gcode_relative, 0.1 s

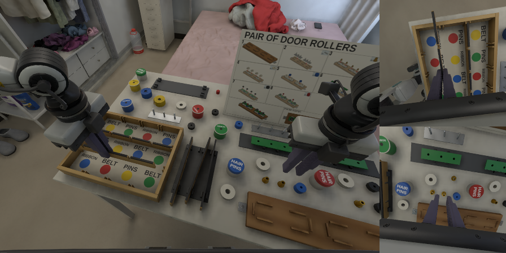R 329 -269 94, 0 -1 -100, -26 -97 1, 21. L 383 238 85, 0 0 -100, 97 -26 -1, 4. Base. Head 0 52. Camera 145 0 505, 62 0 -79, 0 -100 0

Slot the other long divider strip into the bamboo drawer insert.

T2 G91 G1 X1.8 Y-5.9 Z-0.8 A0.0 B0.0 C0.0 S0.5
